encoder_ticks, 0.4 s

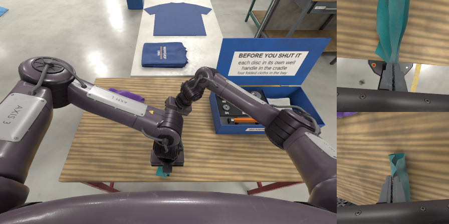R joints 54 22 -65 71 -70 -14 -57, 521 -2 117, 0 44 -90, 0 -90 -44, 2. L joints 82 10 -114 112 -69 -16 10, 291 2 118, -1 0 -100, 0 -100 0, 2. Torso joints 911. Base. Head 0 56. Camera 128 -1 749, 55 0 -83, 0 -100 0
2661,2293,1308,2854,1256,1894,1405,2,2985,2163,753,3321,1261,1865,2166,2,911,0,0,2048,2047,2686

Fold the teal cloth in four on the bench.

2682,2283,1255,2821,1231,1829,1415,4,2938,2082,741,3218,1280,1855,2151,4,911,0,0,2048,2048,2686
